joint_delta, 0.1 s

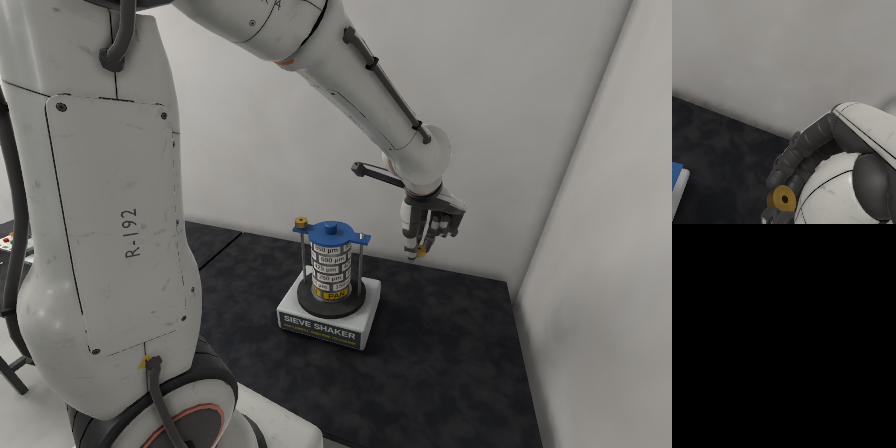R joints 18 4 123 10 21 -25, 591 -127 271, 0 0 -100, 98 -18 0, 20, tips 22 47 176, 34 86 177, 9 91 178, -14 60 80, -31 59 72. Torso joints 583. Base. Camera -13 -227 671, 77 39 -50, 45 -89 0

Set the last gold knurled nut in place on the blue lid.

R467473508367516668485t499522493i498491497m499485494r500500500l501499500
